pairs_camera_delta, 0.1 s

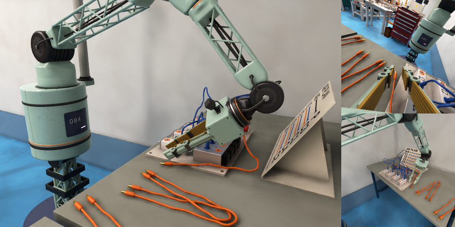R 7 119 804, -76 49 43, 18 -49 85, 30. Base. Camera 1208, 0 -96 -29

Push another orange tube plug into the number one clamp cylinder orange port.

position x=+0 y=+16 z=+5 rotation rx=-0.2 ry=+0.2 rz=-0.4 grip=-11 | base forward=+0 left=+0 turn_left=+0.0
